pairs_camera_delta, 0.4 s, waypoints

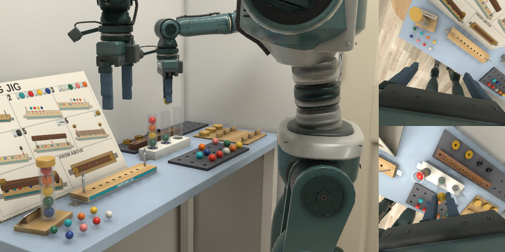R -66 -85 1515, 1 98 22, -20 -22 96, 20. L -151 -58 1043, 0 97 23, 20 -22 95, 110. Base. Camera 431, 0 -97 -23

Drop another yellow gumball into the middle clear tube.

R: position x=-6 y=+13 z=+3 rotation rx=+0.2 ry=+0.0 rz=+0.3 grip=-3 | L: position x=+0 y=+0 z=+0 | base forward=+0 left=+0 turn_left=+0.0
